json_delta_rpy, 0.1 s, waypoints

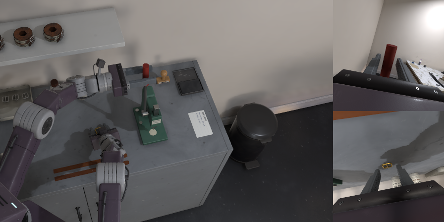R 575 209 22, 47 61 -63, -79 61 0, 46. L 709 53 368, 69 -72 0, -72 -69 11, 45. Camera -37 -303 1484, 49 18 -85, 48 -87 9

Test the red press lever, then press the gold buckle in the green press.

{"right": {"position": {"x": 0.7, "y": 0.2, "z": -1.8}, "rotation": {"roll": -0.5, "pitch": -0.1, "yaw": -0.1}}, "left": {"position": {"x": -0.3, "y": -0.6, "z": 0.2}, "rotation": {"roll": 0.1, "pitch": -0.2, "yaw": -0.1}}}
